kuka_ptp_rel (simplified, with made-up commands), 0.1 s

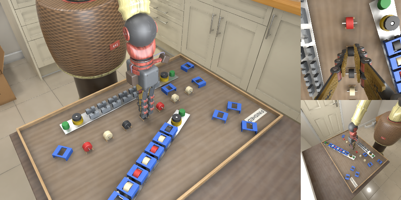R joints 23 30 39 81 0 29 80, 562 -225 50, -1 0 -100, 97 -22 -1, 15. Torso joints 367. Base. Camera 940 -641 599, -48 57 -67, 78 63 -2

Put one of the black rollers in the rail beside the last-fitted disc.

PTP_REL {A1 0.04, A2 -0.60, A3 -0.19, A4 0.33, A5 0.00, A6 0.45, A7 -0.03}
GRIP(0.2)
